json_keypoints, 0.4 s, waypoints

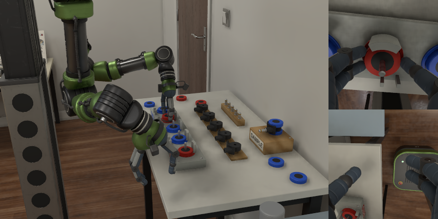R 246 -450 971, 13 2 -99, -99 -8 -13, 62, tips 0 -40 146, 12 39 147, -12 39 147. L 394 95 895, -2 0 -100, 0 -100 0, 46, tips 0 32 146, 12 -31 147, -12 -31 147. Base. Camera 107 -1292 1510, 18 91 -39, 98 -20 -3
{"right": {"points": [229.5, -452.1, 1090.0, 286.1, -446.9, 976.6, 205.0, -453.6, 965.5], "thumb": [0.0, -40.5, 146.0], "index": [11.5, 38.7, 146.8], "middle": [-11.5, 38.9, 146.8]}, "left": {"points": [396.4, 94.3, 1014.6, 393.7, 61.8, 894.5, 393.5, 128.0, 894.8], "thumb": [0.0, 32.1, 145.6], "index": [11.5, -31.1, 147.4], "middle": [-11.5, -31.4, 146.8]}, "base": [0.0, 0.0, 0.000]}

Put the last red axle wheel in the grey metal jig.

{"right": {"points": [229.5, -451.9, 1090.3, 286.4, -447.1, 976.9, 204.5, -453.3, 965.9], "thumb": [0.0, -40.9, 146.0], "index": [11.5, 38.6, 146.8], "middle": [-11.5, 38.6, 146.8]}, "left": {"points": [396.0, 94.5, 1011.7, 393.4, 69.4, 891.6, 393.3, 120.8, 891.8], "thumb": [0.0, 30.1, 144.9], "index": [11.5, -29.9, 146.8], "middle": [-11.5, -27.4, 145.8]}, "base": [0.6, 0.5, 0.000]}
